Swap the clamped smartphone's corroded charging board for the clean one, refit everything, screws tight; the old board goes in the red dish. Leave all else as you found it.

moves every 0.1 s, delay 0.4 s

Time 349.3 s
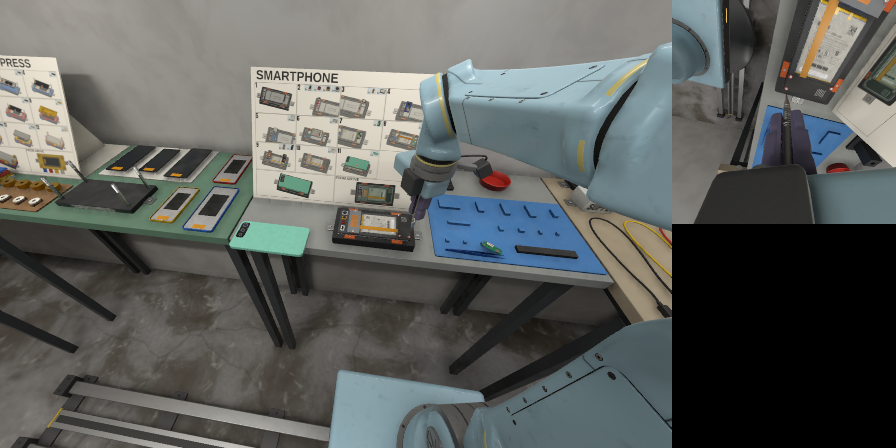C545 R539583337499600499468500595007e550518258 E508546

R499500501500549499500
R499500501500549499500
R499500501500548500500
R499500501501548500500
R499500502500549500500
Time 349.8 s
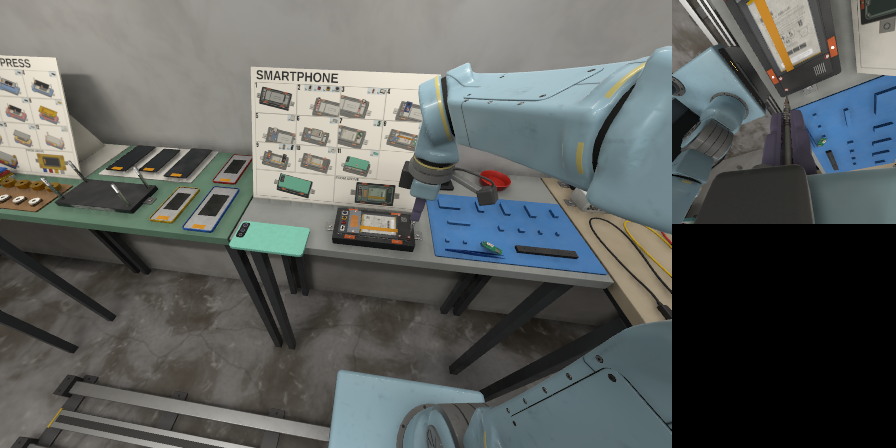C545 R539584337499600500546500589007e550518257 E508546

R500500501500549500500
R500500502500549500500
R500500502500549500500
R500501502500548500500
R501500501500549500500
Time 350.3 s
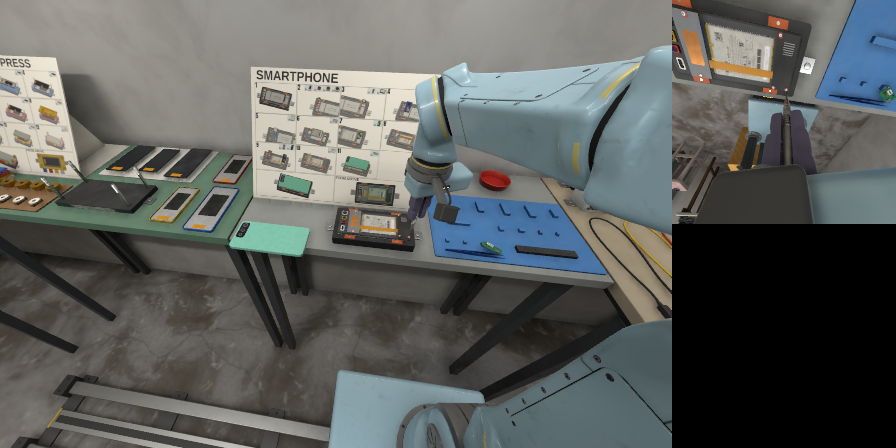C545 R538584338500600501599500516007e549518258 E508546

R501500501500550500500
R501500501500549500500
R501500500500549500500
R502500500500548500500
R502500500500548500500
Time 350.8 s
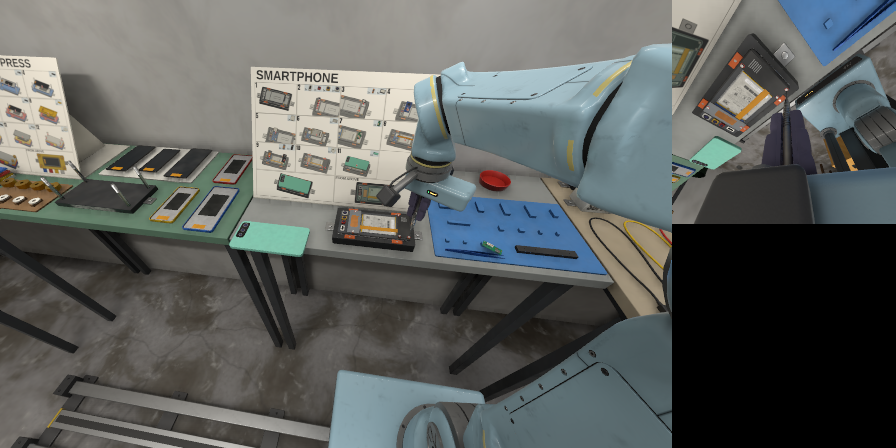C545 R538584338500600501572500430007e549518259 E508546

R501501500500549500500
R501500499501548500500
R502500499501549500500
R501500500500549500500
R501500500500548500500
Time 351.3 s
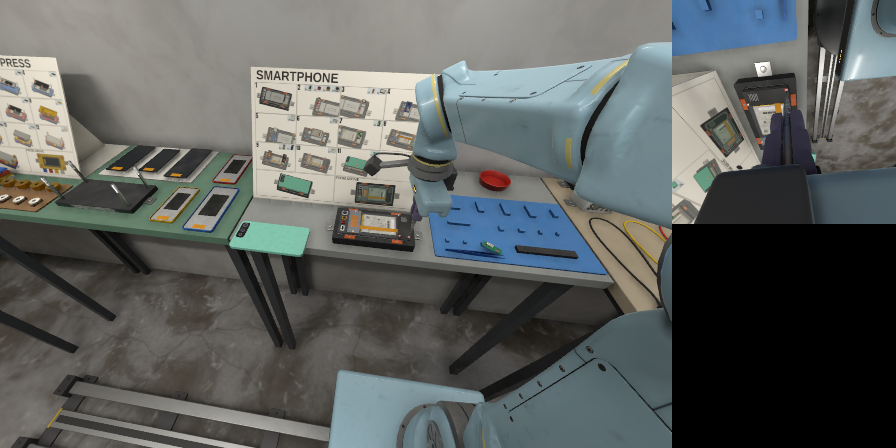C545 R539584339501600499478500402007e549518260 E508546

R501501499500532500500
R500503499500508500500
R499504500500491500500
R499504500500484500500
R499505501500474500500
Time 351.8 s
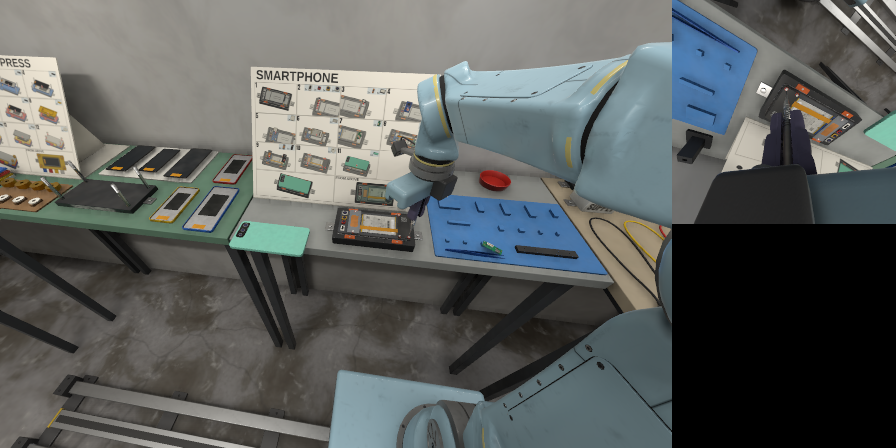C545 R540584338500600499410500456007e549518259 E508546

R499505501499461500500
R498505501499453500500
R498505501499451500500
R498505501499450500500
R499505500499450501500
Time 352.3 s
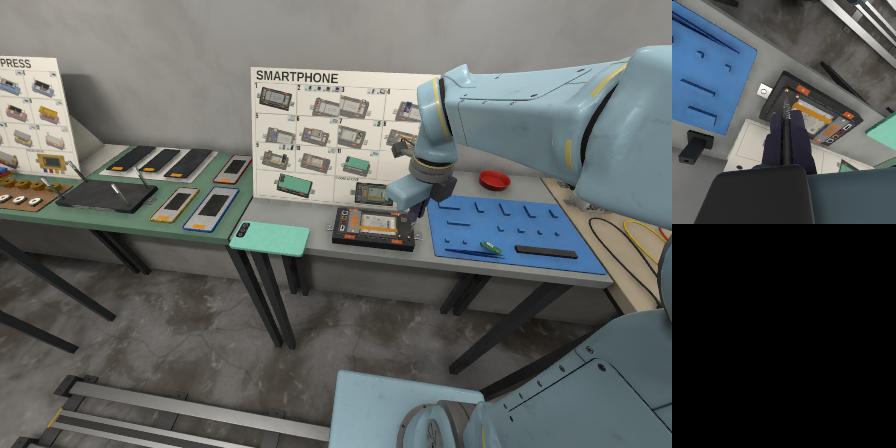C545 R540585339501600500426500433007e549518260 E508546

R499505499500450501500
R498505499500450500500
R498505500499451499500
R499505499499450500500
R499505499499450500500
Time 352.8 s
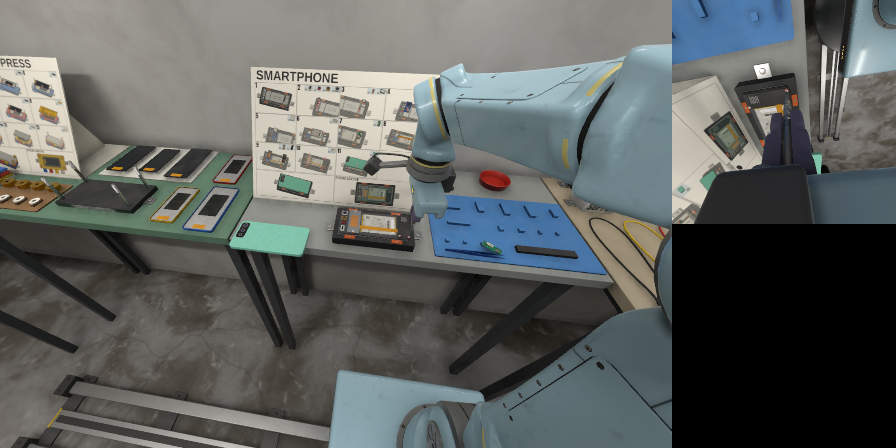C545 R539585339500600500509500400007e549518259 E508546

R499505499499451500500
R500505499499450500500
R500505498500451500500
R500505498500451500500
R500505499499451500500
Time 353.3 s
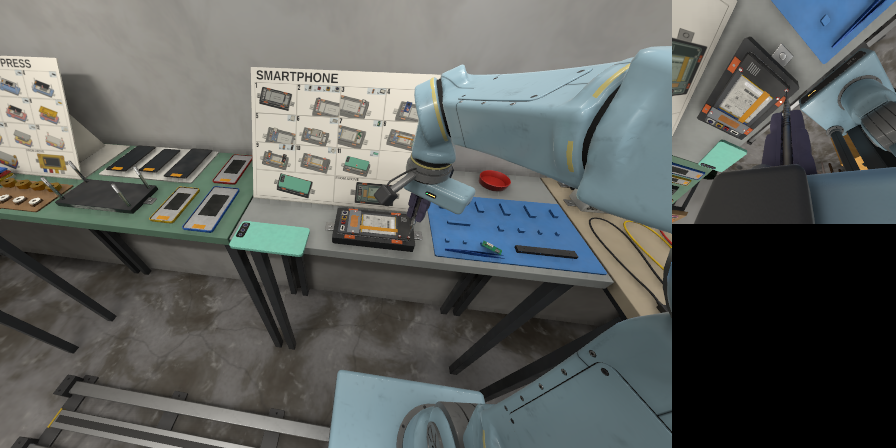C545 R538585338500600501579501439007e549518259 E508546

R501505499499450500500
R501505499500450500500
R501505499500450500500
R501505499500451500500
R502505499500450501500
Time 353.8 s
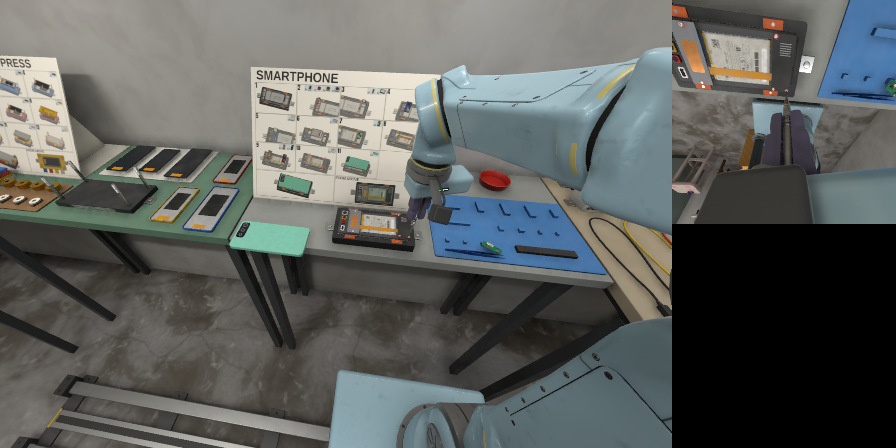C545 R538585338500600501596500527007e549518258 E508546

R502505500499450500500
R502505500499451500500
R502505500500450500500
R501502500500463500500
R501497501500483500500
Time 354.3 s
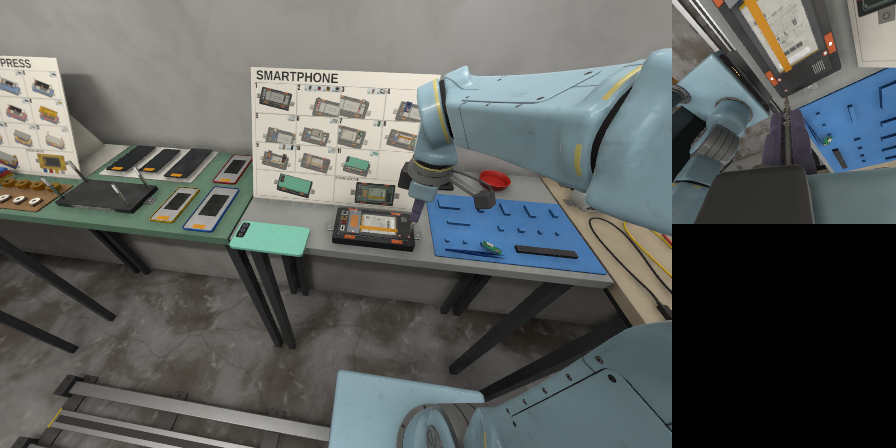C545 R539585337499600501527500596007e550518258 E508546

R501495501
R501496500500499500500
R500499500
hold
hold
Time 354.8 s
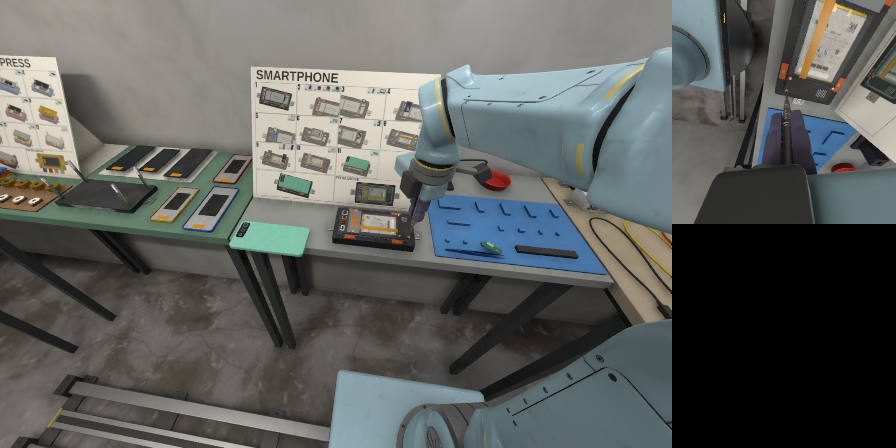C545 R539584337499600500468500595007e550518258 E508546

R500501500500513500500
R499502500500533500500
R498502499500545500500
R498501500500549500500
R499500500500549500500
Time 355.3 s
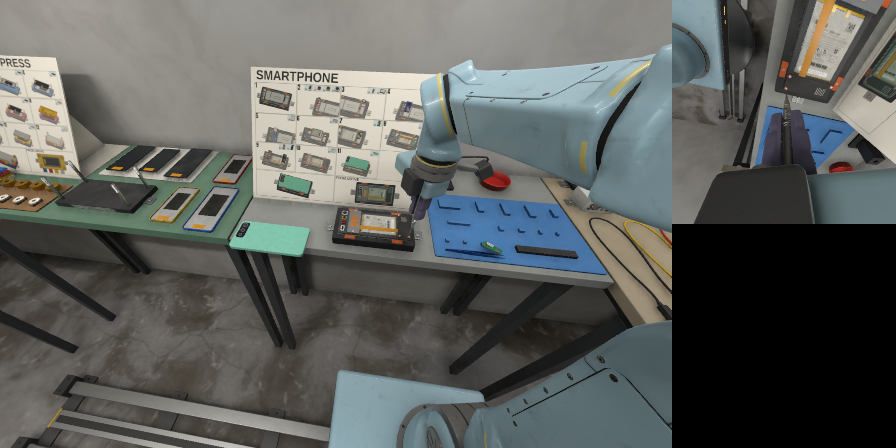C545 R539583337499600500469500595007e550518258 E508546

R499500501500549500500
R498500501500549499500
R498500501500548499500
R499500501500549500500
R500500502500548500500
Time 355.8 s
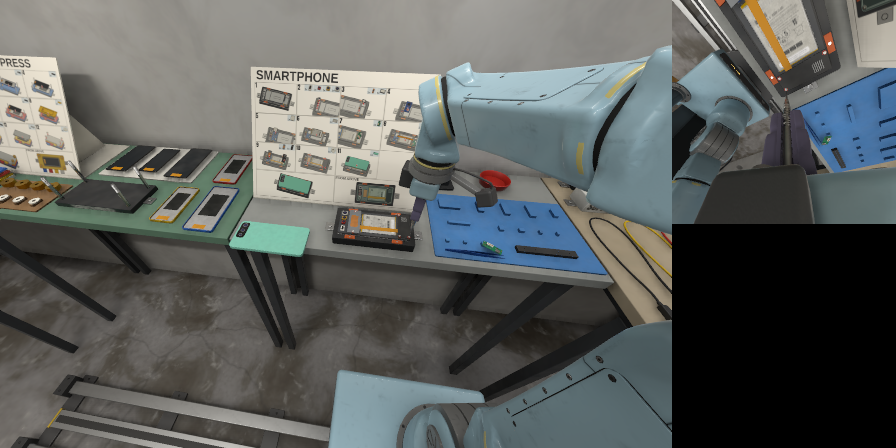C545 R539584337499600500552500585007e550518258 E508546

R500500502500549500500
R500500501501549500500
R500500501501549500500
R500501501500548500500
R501501501500549500500
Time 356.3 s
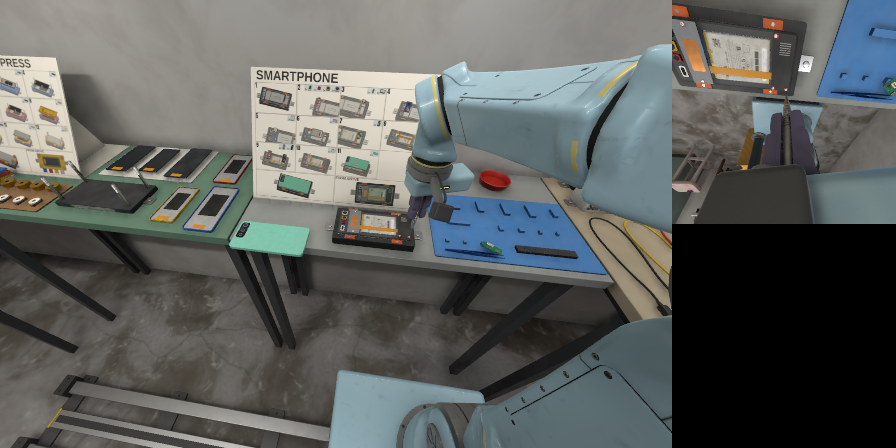C545 R538584338500600500600500500007e549518258 E508546

R501500502500549500500
R501500502500549500500
R501500501500548500500
R501500500500548500500
R501500500500549500500
